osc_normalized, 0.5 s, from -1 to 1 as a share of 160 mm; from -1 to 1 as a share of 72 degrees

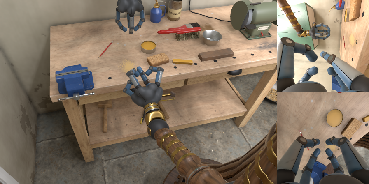R 749 -325 322, 0 -1 -100, -62 79 -1, 34, tips 0 -27 178, 26 0 179, 0 27 179, -26 0 179. L 553 -84 311, 70 -68 21, -34 -57 -75, 14, tips 0 0 179, 34 0 132, 0 -34 133, -34 0 132. Camera 208 533 969, 32 -58 -75, -86 -51 2

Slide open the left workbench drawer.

[0.002, -0.002, 0.003, 0.000, 0.000, 0.000, 0.65, 0.000, 0.000, 0.000, 0.000, 0.000, 0.000, 0.000, 0.000, 0.000, 0.000, 0.000, 0.000, -0.001, 0.002, -0.237, 0.000, 0.000, 0.000, 0.85, 0.000, 0.000, 0.000, 0.000, 0.000, 0.000, 0.000, 0.000, 0.000, 0.000, 0.000, 0.000]
